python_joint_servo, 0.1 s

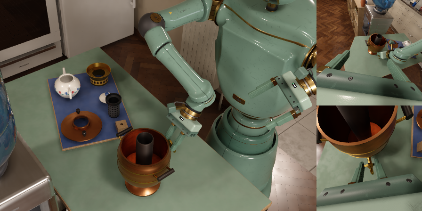R joints 108 9 -112 100 -149 91 80, 547 -8 124, 55 -7 -83, -12 -99 1, 30. L joints 68 67 -17 142 112 -96 -115, 442 217 389, 69 -45 -57, -53 -85 2, 110. Torso joints 253. Base. Camera 1227 533 1147, -53 -48 -70, -71 71 6
right.servo_j([1.877, 0.151, -1.952, 1.749, -2.596, 1.582, 1.405])
right.gripper.move(0.030)
left.servo_j([1.186, 1.167, -0.297, 2.477, 1.954, -1.670, -2.013])
left.gripper.move(0.110)
torso.move(0.253)
base.move(0.000, 0.000, 0.000)

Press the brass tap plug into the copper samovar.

right.servo_j([1.880, 0.147, -1.949, 1.747, -2.591, 1.585, 1.398])
right.gripper.move(0.001)
left.servo_j([1.181, 1.169, -0.294, 2.478, 1.953, -1.667, -2.015])
